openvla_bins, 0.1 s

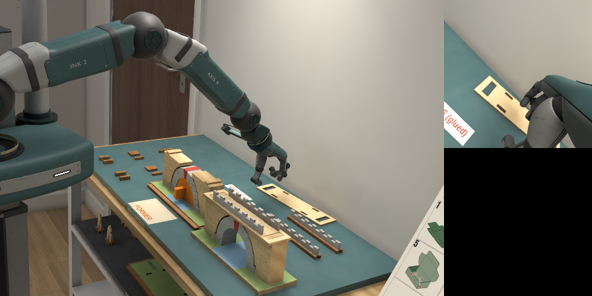R 127 94 1670, -7 94 34, 82 -14 56, 35, tips 16 12 111, 15 81 112, 6 44 74. Base. Camera 732, 7 -94 -35

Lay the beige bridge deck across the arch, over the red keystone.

129 128 127 128 128 128 93 128 128 128 128 128 128 128 128 128 132 128 128
